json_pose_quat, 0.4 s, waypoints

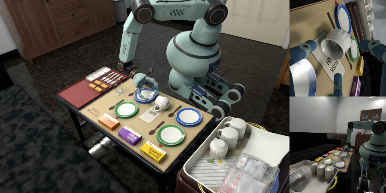R -126 -376 500, 91 -5 -41, 22 -79 58, 84, tips 0 -50 147, 43 25 147, -43 26 147. Base. Camera 533 -1086 1240, -57 55 -62, 74 67 -8
{"arm": {"position": [-0.126, -0.376, 0.500], "rotation": [0.196, 0.798, 0.260, 0.507], "gripper": 0.084, "thumb": [0.000, -0.050, 0.147], "index": [0.043, 0.025, 0.147], "middle": [-0.043, 0.026, 0.147]}, "base": [0.000, 0.000, 0.000]}

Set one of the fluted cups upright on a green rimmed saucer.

{"arm": {"position": [-0.075, -0.380, 0.480], "rotation": [0.197, 0.777, 0.268, 0.535], "thumb": [0.000, -0.051, 0.147], "middle": [-0.044, 0.026, 0.147]}}
